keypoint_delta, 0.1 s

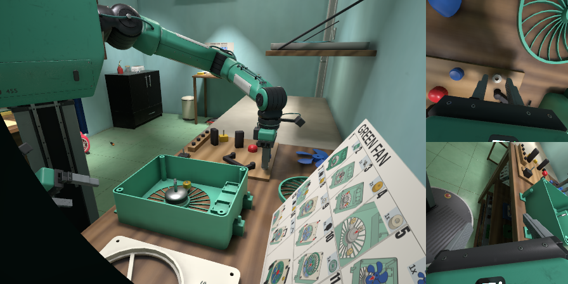R -360 361 541, 53 57 63, 79 -61 -11, 110. L 173 354 708, 0 100 0, -34 -1 -94, 38. Base. Camera 1153, 0 37 93, 100 1 0

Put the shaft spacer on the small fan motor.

R500500500 L500512501499501499500501499 B500500500
